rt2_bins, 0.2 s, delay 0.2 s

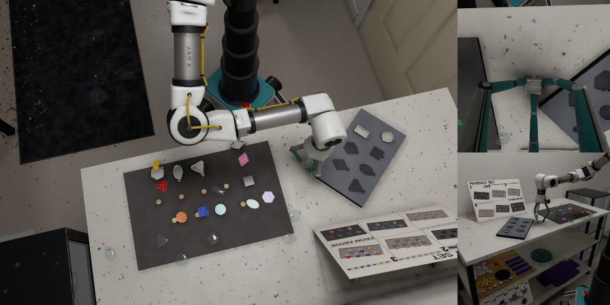R 492 -220 15, 0 0 -100, 92 40 0, 36, tips 0 -25 199, 21 14 199, -20 12 198. Base. Camera 544 -661 1242, -21 22 -95, 74 67 -1

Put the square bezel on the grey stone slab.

0 128 128 135 128 128 128 224 128 128 128 128 128 128 128 128 128 128 128 128
